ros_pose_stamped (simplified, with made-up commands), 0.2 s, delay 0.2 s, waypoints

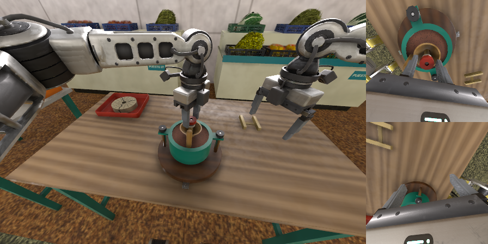R 418 -238 197, 0 0 -100, -90 -43 0, 110. L 436 -3 179, 0 0 -100, 82 -57 0, 45. Base. Head 3 41. Camera 124 5 440, 75 5 -66, 6 -100 0
right_pose: {position: {x: 0.4182, y: -0.2380, z: 0.1972}, orientation: {x: -0.845, y: 0.535, z: -0.001, w: 0.002}}
right_gripper: {position: 0.1100}
left_pose: {position: {x: 0.4362, y: -0.0031, z: 0.1795}, orientation: {x: 0.886, y: 0.463, z: -0.002, w: 0.001}}
left_gripper: {position: 0.0455}
base: {forward: 0.0000, left: 0.0000, turn_left: 0.000}
head: {pan: 0.061, tilt: 0.719}

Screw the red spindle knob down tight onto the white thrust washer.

right_pose: {position: {x: 0.4182, y: -0.2375, z: 0.1973}, orientation: {x: -0.848, y: 0.530, z: -0.002, w: 0.000}}
left_pose: {position: {x: 0.4362, y: -0.0035, z: 0.1795}, orientation: {x: 0.693, y: 0.721, z: 0.000, w: 0.001}}
base: {forward: -0.0006, left: 0.0000, turn_left: 0.000}
head: {pan: 0.060, tilt: 0.705}
